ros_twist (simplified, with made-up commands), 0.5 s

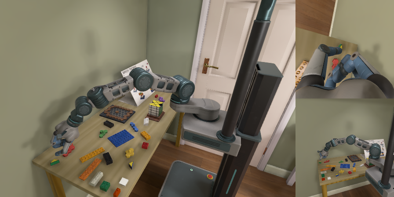R 661 557 86, 41 39 -82, 85 -49 19, 29, tips 0 -24 157, -23 0 97, 0 24 158, 14 0 132. Base. Camera 29 945 701, 35 -81 -47, -91 -42 4

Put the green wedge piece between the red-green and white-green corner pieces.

twist: {linear: {x: 0.025, y: 0.024, z: -0.102}, angular: {x: 0.00, y: 0.00, z: 0.00}}
gripper: {position: 0.029}
thumb: {thumb_x: 0.000, thumb_y: 0.000, thumb_z: 0.000}
index: {index_x: 0.000, index_y: 0.000, index_z: 0.000}
middle: {middle_x: 0.000, middle_y: 0.000, middle_z: 0.000}
ring: {ring_x: 0.000, ring_y: 0.000, ring_z: 0.000}
cmd_vel: {linear: {x: 0.000, y: 0.000}, angular: {z: 0.000}}
